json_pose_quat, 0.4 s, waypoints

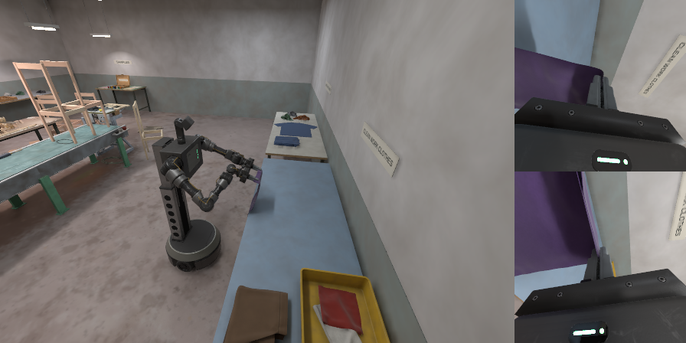R 688 -134 307, 94 1 -33, 33 1 94, 2. L 687 20 308, 94 -10 -32, 32 0 95, 2. Base. Camera 902 -1484 1180, -13 85 -50, 99 17 2
{"right": {"position": [0.688, -0.134, 0.307], "rotation": [0.409, 0.572, 0.581, 0.410], "gripper": 0.002}, "left": {"position": [0.687, 0.020, 0.308], "rotation": [0.440, 0.596, 0.552, 0.383], "gripper": 0.002}, "base": [0.000, 0.000, 0.000]}

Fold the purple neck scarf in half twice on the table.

{"right": {"position": [0.721, -0.133, 0.283], "rotation": [0.400, 0.579, 0.584, 0.405], "gripper": 0.000}, "left": {"position": [0.720, 0.022, 0.283], "rotation": [0.430, 0.599, 0.564, 0.371], "gripper": 0.000}}
